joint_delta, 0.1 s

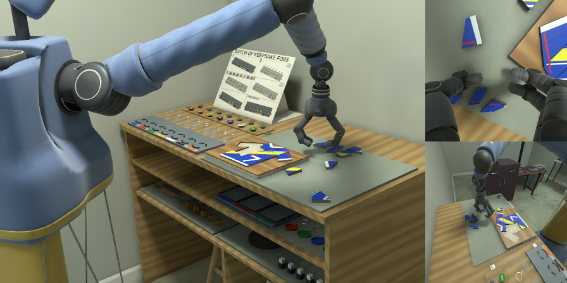R joints -26 117 3 100 -61 22 18, 614 -718 915, -1 3 -100, -7 100 4, 46, tips 0 -35 159, 15 33 160, -15 34 160. Torso joints 629. Base. Camera -1140 -1144 1579, 85 40 -33, 41 -91 -7

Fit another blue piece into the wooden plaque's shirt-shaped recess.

R474484530446484500668501t500500500i500499500m500500500
